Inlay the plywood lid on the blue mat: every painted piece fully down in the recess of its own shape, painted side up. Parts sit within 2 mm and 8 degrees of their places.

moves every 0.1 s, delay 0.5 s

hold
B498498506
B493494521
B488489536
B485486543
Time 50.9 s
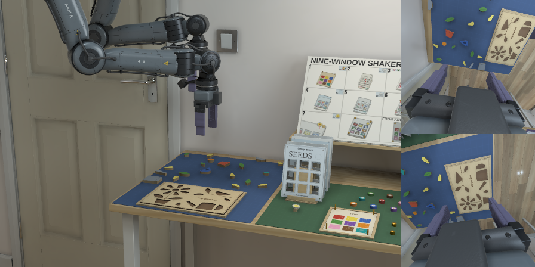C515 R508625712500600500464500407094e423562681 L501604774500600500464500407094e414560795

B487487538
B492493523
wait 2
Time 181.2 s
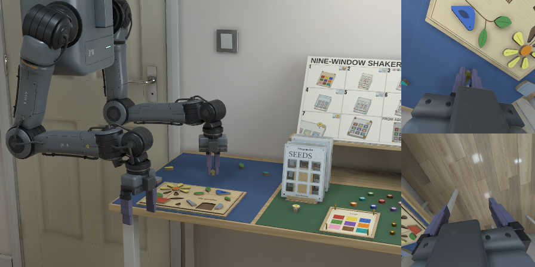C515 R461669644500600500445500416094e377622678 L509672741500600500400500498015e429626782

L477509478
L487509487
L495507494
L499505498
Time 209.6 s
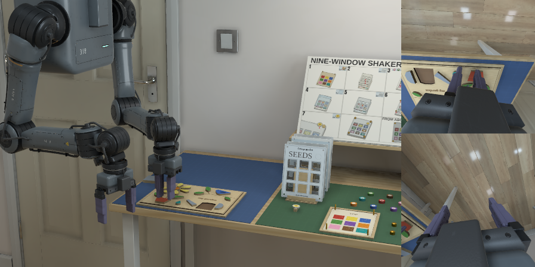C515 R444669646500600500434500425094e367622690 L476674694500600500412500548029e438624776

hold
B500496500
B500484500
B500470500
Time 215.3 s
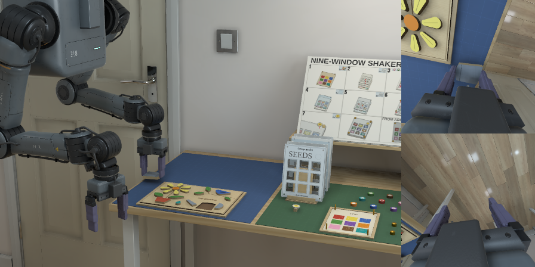C515 R440669633500600500435500424094e362622677 L462676756500600500405500532055e385610804

L535498448500465501500
L536499446500464500500
L537500447500465499500
L537500448499465500500
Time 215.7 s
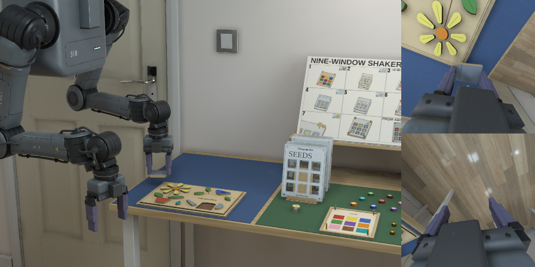C515 R440669633500600500435500424094e362622677 L469673745500600500400500508055e395616802

L536500448499465500500
L534501449500466499500
L530504457500471499500
L524506466499477500500
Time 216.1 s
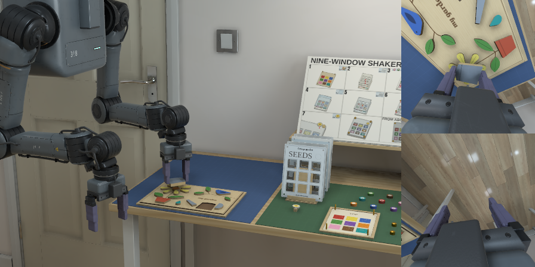C515 R441669633500600500435500424094e362622677 L487672720500600501413500450055e425625785

L515508477499484500500
L509508487500490499500
L504507495
L501505499
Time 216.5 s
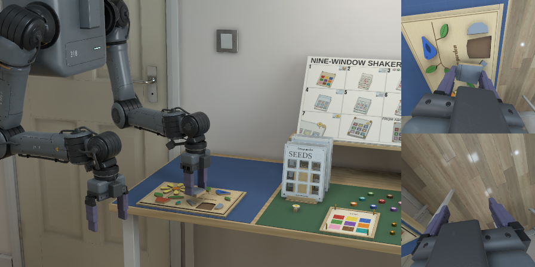C515 R441669633500600500435500424094e362622677 L501673701500600501444501417055e440624770

L500503500499500500500
hold
L499500500500500500500
hold
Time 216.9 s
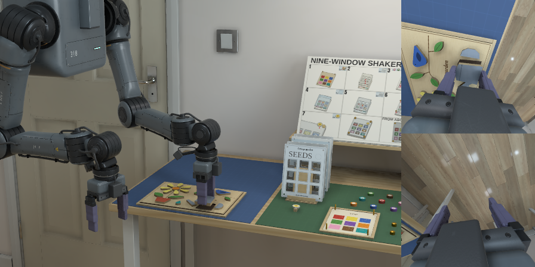C515 R441669633500600500435500424094e362622677 L507676692500600500463500407055e447621758

L500501501
L501503501
L501504501
L500504500
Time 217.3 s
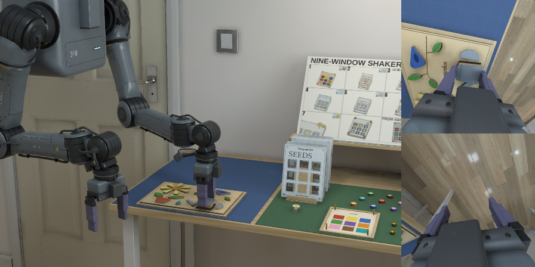C515 R440669633500600500435500424094e362622677 L507677691500600500464500407055e447621757

L500505500
L500505500
L500504500
hold
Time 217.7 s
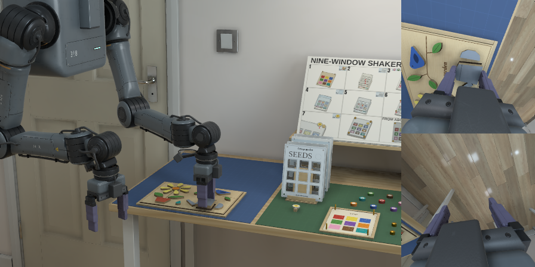C515 R441669633500600500435500424094e362622677 L507678692500600500464500407055e446621757

L500502500
hold
hold
L500500500500500500500
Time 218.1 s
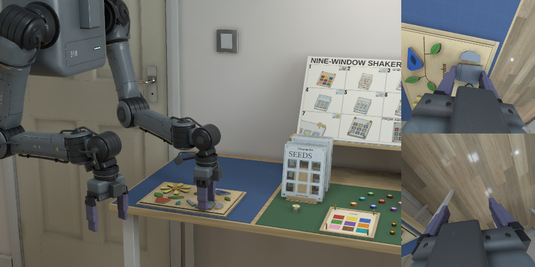C515 R441669633500600500435500424094e362622677 L507680692500600500464500407055e446621757

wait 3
L500500500500500500510
L500500500500500500506
hold
hold
L500497500
L500490500
L499486501500500500533
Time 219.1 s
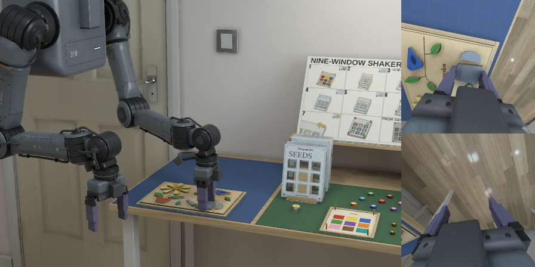C515 R441669633500600500435500424094e362622677 L507680692500600500464500407055e446621757

L496488502
L489489504
L479486508
L472485511
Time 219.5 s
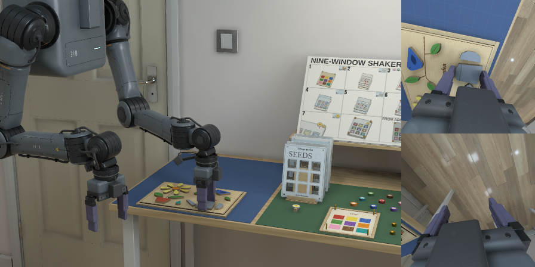C515 R441669633500600500435500424094e362622677 L507679692500600500464500407061e446621757

L472487511
L479491509
L490496504
L497499500
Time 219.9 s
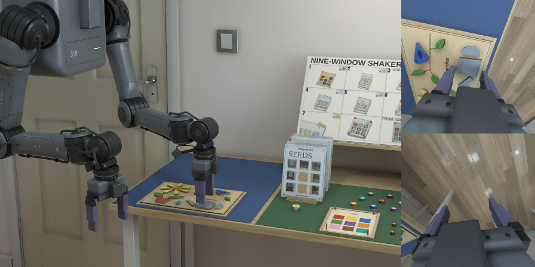C515 R441669633500600500435500424094e362622677 L505674693500600500464500407066e446621760

hold
hold
R500499500 L500499501
R500494500e500494500 L500495500e500494500
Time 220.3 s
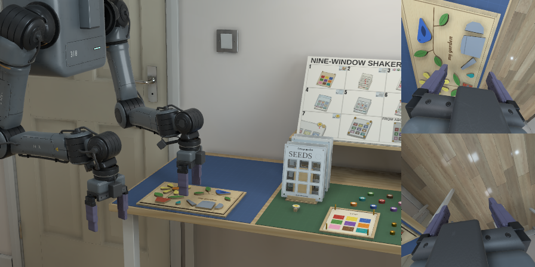C515 R440669633500600500435500424094e362622677 L494668697501600500464500407094e442624770

R500487500e500487500 L500488500e500487499
R500481500e500481500 L501481500e500481499
R500476500e500480500 L500475500e501479500
R500475500e501479500 L500474500e502479500
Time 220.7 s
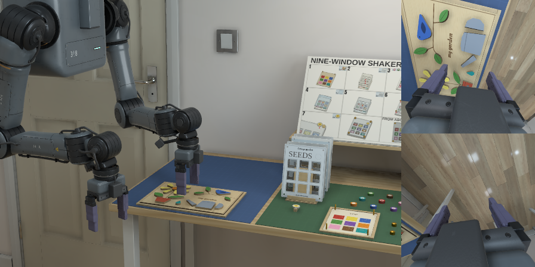C515 R441669633500600500435500424094e362622677 L493668697500600500464500407094e442624769

R500478500e500480500 L500478500e501479500
R500480500e500480500 L500481500e500480499
R500481500e500480500 L500481500e499480499
R500480500e500480500 L500480500e500480500
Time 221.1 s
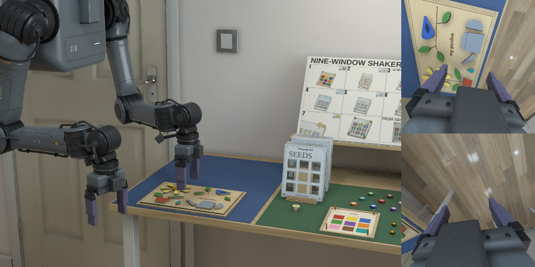C515 R440664633500600500435500424094e362617677 L493663697500600500464500407094e442619769

R500479500e500480500 L500479500e500480500
R500481500e500480500 L500481500e500480500
R500481500e500480500 L500481500e500480500
R500483500e500480500 L500482500e499480499
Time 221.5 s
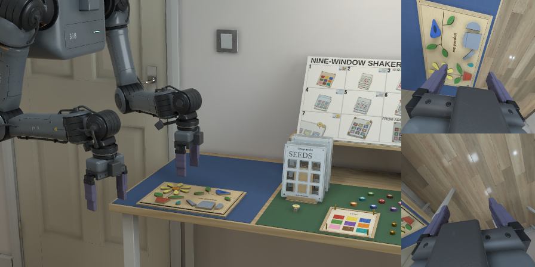C515 R440654633500600500435500424094e362608677 L493652697500600500464500407094e443610769

R500487500e499481500 L500487500e498481499
R500494500e500489500 Le498489499
hold
hold
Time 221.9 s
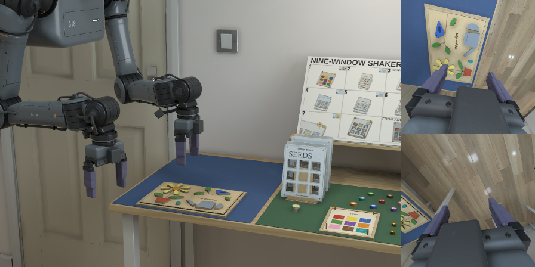C515 R440645633500600500435500424094e362599677 L493643697500600500464500407094e443601769

hold
hold
hold
hold
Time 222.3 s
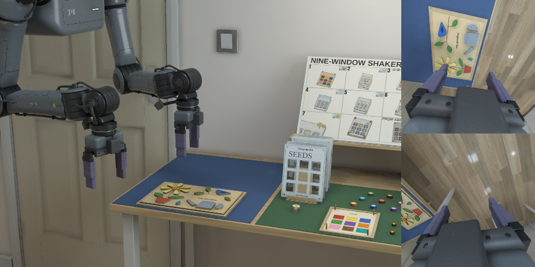C515 R441639633500600500435500424094e362592677 L493638697500600500464500407094e442594769

hold
hold
hold
hold
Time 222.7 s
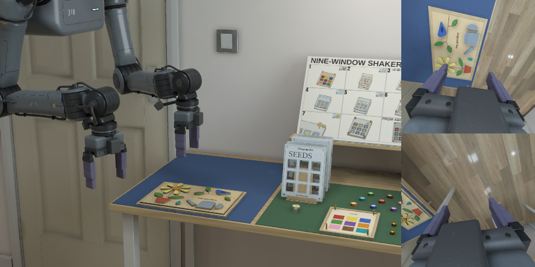C515 R441639633500600500435500424094e362592677 L493638697500600500464500407094e442594769

hold
hold
hold
hold
